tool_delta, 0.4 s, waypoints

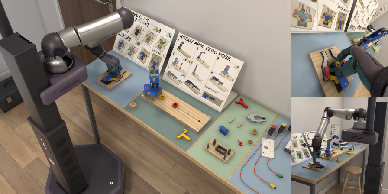R -228 1196 1398, 0 100 0, 99 0 -11, 24, tips 14 27 124, 24 66 126, 6 67 126, -10 40 66, -21 39 59. Base. Camera 1248, -2 72 70, 100 3 0

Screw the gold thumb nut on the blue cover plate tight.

R500500501500500500489t501505500i500494500m500494500r500500500l501500500
